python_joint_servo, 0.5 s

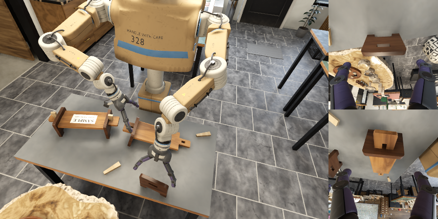R joints 77 20 -94 100 -55 -5 -24, 340 -14 169, -5 49 -87, -99 -15 -3, 126, tips 0 -83 141, 0 82 142. L joints 83 9 -107 52 -51 -9 35, 590 159 144, 42 -7 -91, 16 99 0, 126, tips 0 85 140, 0 -84 141. Torso joints 618. Base. Camera 889 237 872, -67 -13 -73, -24 97 5
right.servo_j([1.342, 0.350, -1.638, 1.742, -0.968, -0.080, -0.428])
right.gripper.move(0.126)
right.move_thumb(0.000, -0.083, 0.141)
right.move_index(0.000, 0.082, 0.142)
left.servo_j([1.450, 0.154, -1.870, 0.909, -0.884, -0.162, 0.615])
left.gripper.move(0.126)
left.move_thumb(0.000, 0.085, 0.140)
left.move_index(0.000, -0.084, 0.141)
torso.move(0.618)
base.move(0.000, 0.000, 0.000)

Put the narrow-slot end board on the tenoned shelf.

right.move_index(0.000, 0.081, 0.142)
left.servo_j([1.408, 0.127, -1.888, 0.849, -0.844, -0.164, 0.588])
